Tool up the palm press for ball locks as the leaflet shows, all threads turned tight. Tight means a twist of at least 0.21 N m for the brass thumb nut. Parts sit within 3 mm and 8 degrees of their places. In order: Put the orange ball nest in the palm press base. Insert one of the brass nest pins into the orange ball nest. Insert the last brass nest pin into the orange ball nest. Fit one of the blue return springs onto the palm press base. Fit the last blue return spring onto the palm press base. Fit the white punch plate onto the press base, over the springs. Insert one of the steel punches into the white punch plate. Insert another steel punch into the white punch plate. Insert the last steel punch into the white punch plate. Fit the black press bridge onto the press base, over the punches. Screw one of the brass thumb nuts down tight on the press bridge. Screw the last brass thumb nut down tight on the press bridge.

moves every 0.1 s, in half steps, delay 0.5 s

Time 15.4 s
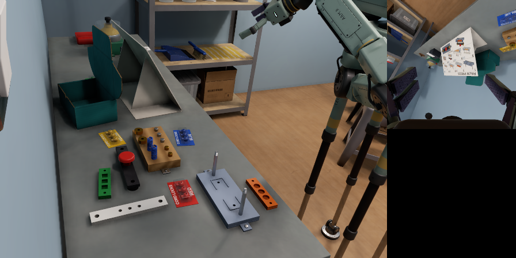C531 R545562514439561551457528414120e616571412

hold
B504499500
B515498500
B530496499
B543493499
B552491499
B557491499
B556491499
B553492499
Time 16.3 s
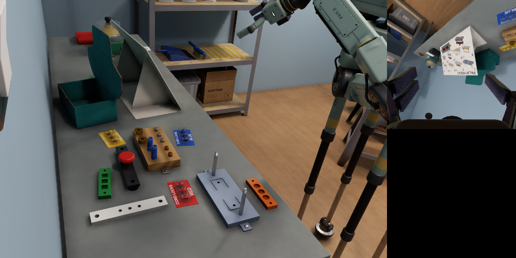C531 R539562513439561551456528414120e610571411

B545493499
B535494499
B520497500
hold
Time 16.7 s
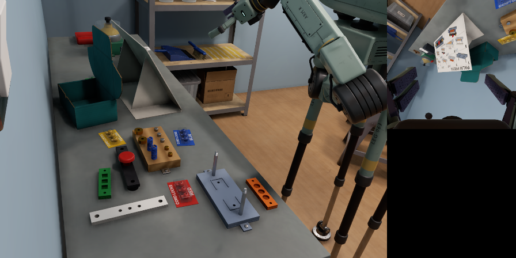C531 R514562508439561551456528415120e586571406

hold
hold
hold
hold
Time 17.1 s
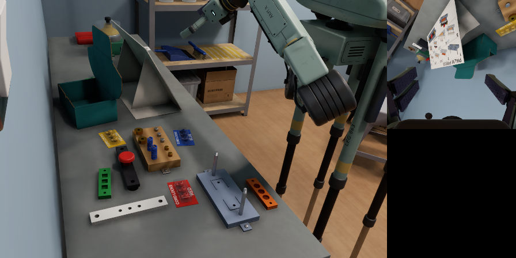C531 R498563505440561551456528415120e570571403

hold
R506518492498500499460
R512538481495500497460
R518556469487502491460
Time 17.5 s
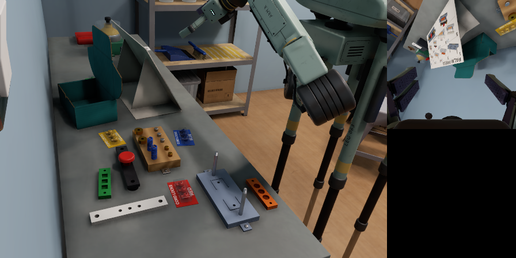C531 R499562505439561551456528415120e570571403

R522568462479504485460
R523566465474506480460
R522558466471508478460
R518548469469508477460
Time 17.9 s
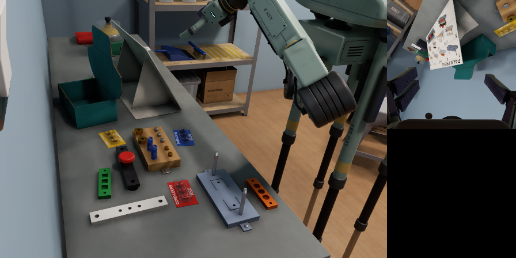C531 R500566503440562550456527414113e572573402

R517544471470508475500
R519544472472510476500
R521544468472512476500
R521542468473512475500
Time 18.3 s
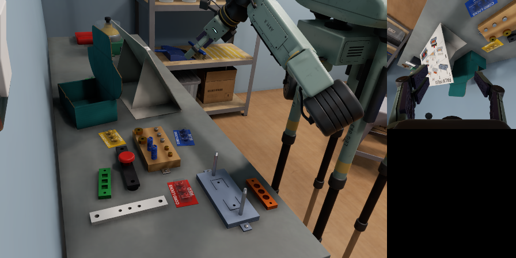C531 R505580495451578540455517412079e575574401

R522542466475514474500
R524544463477514475500
R527550456477516475500
R532556447478520477500
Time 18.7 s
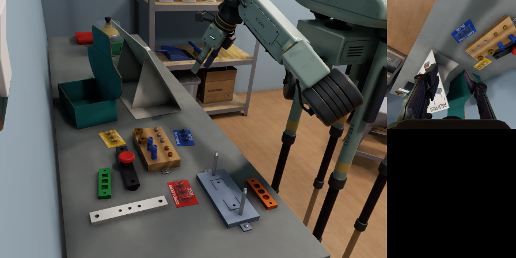C531 R509590489469592524451506413048e573569403

R539562437481522481500e535518484
R545562426488524489500e573520481
R547558423496526495500e604520482
R548552419498526499500e621520488
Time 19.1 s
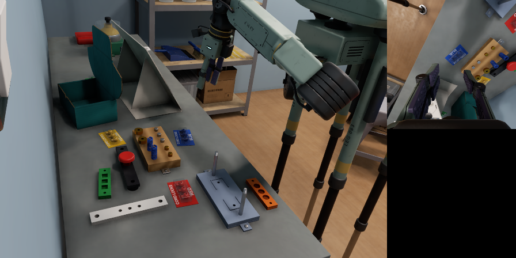C531 R515600480490599509442501419048e571568404

R552548417498528499500e628522496
R553538415498528499500e629520508
R553532410500526500500e624528517
R554524409499526502500e620522528
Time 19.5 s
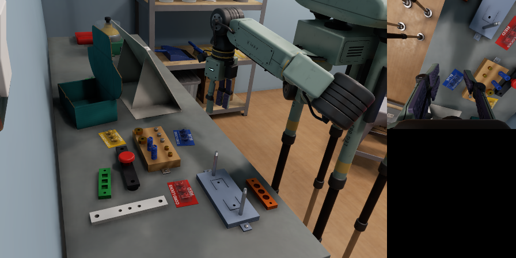C531 R524614465500600501428500431048e585572400

R555518407499526502500e618506541
R555512407499524502500e605506545
R552512412500518500500e579518539
R541526429498512499500e557506534
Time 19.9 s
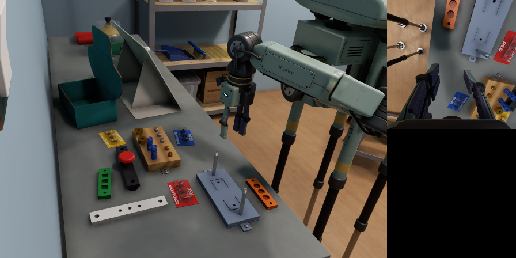C531 R536623446500600501415500447048e613578402

R529542448496508498500e538496526
R516540472
R506530489
R501518498498500499500
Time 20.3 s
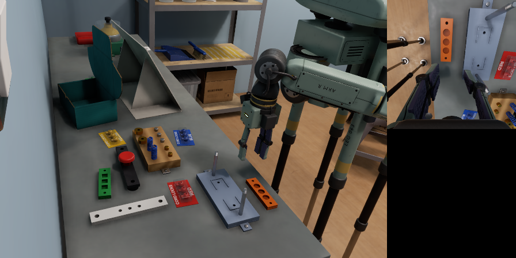C531 R548627426499600502407500462048e636582410

hold
hold
hold
R504518502
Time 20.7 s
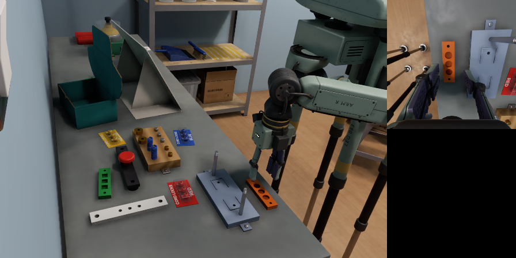C531 R552635418500600501406500466048e642583414

R507538504500498500500
R507546504
R505544503500498500500
R502534501
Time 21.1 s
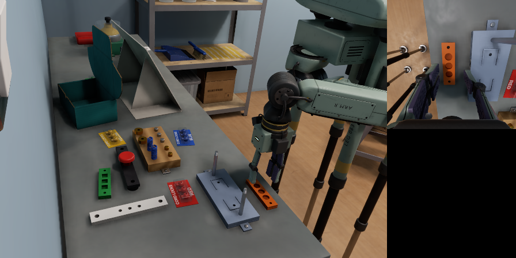C531 R552635418500600500406500466048e642583414

R500524500
R500512500
R500504500
hold
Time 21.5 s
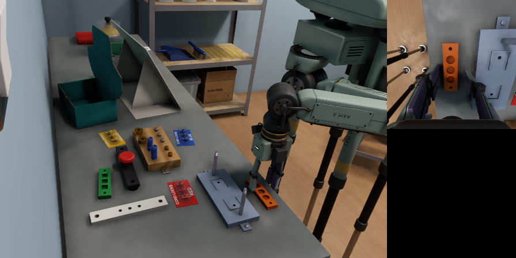C531 R554645419500600500406500465048e644588414

hold
R500500500500500500475
hold
hold
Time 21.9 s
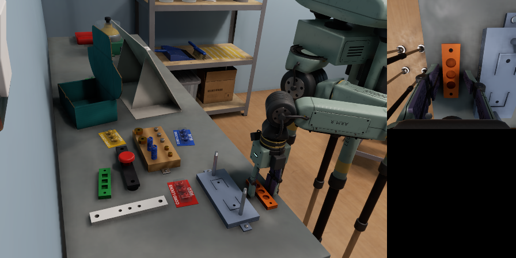C531 R554648419500600500407500464048e644590414

hold
hold
hold
hold
hold
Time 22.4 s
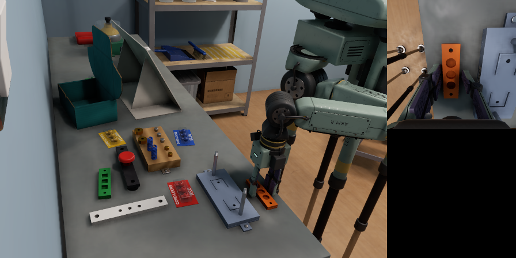C531 R554648419500600500407500464033e644590414

hold
hold
R500480500
R500458500
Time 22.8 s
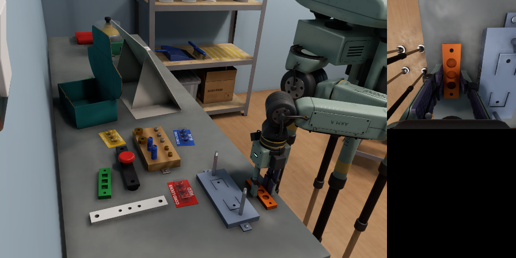C531 R554648419500600500407500464031e644590414

R496436498
R490422497499498497500
R473414495496498500500
R451412490492500503500
R430440484488500505500
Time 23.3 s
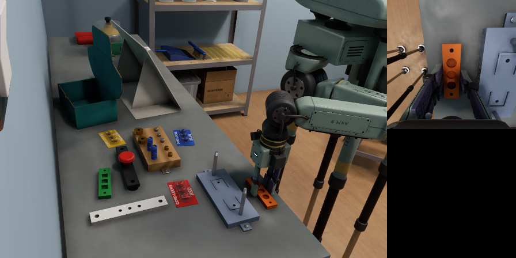C531 R554645419500600500407500464031e644587415

R413474482488498505500
R418520485497498496500
R434554488507498486500
R457572491510498480500
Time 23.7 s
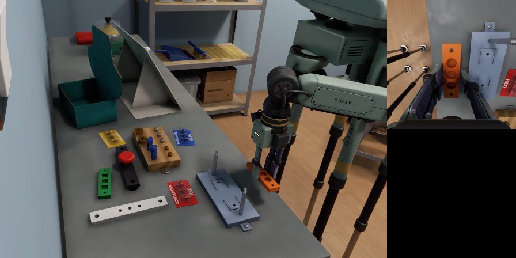C531 R549628418500600497407499464031e637577412

R479574496510500480500
R494558499506500489500
R498540499502500496500
R500520500
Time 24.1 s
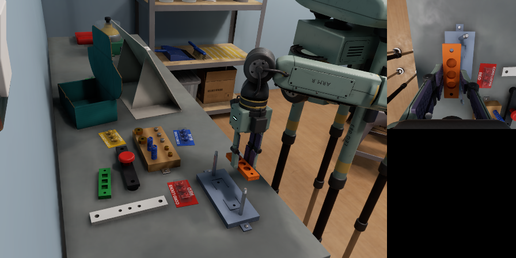C531 R532625415502600494407499463031e618573404

hold
hold
hold
R502506501
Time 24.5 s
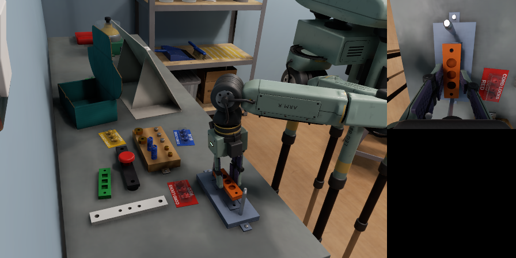C531 R528639414513599500408512463031e610577401

R502510501501498498500
R503510499
R500506500
hold
R498500504
